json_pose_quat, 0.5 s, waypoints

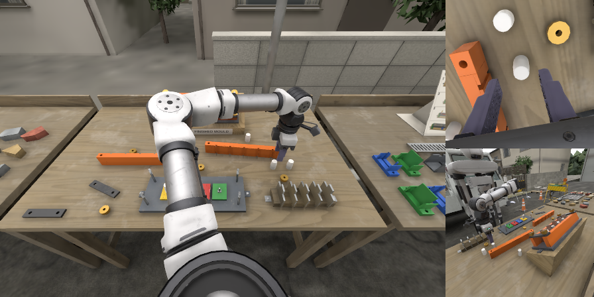R 711 -216 86, 0 1 -100, -100 8 0, 42. Base. Head 0 45. Camera 251 0 573, 71 0 -71, 0 -100 0
{"arm": {"position": [0.711, -0.216, 0.086], "rotation": [0.003, -0.677, 0.736, 0.002], "gripper": 0.042}, "base": [0.000, 0.000, 0.000], "head": [0.000, 0.786]}

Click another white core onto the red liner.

{"arm": {"position": [0.711, -0.209, 0.021], "rotation": [0.000, -0.674, 0.739, 0.003]}}
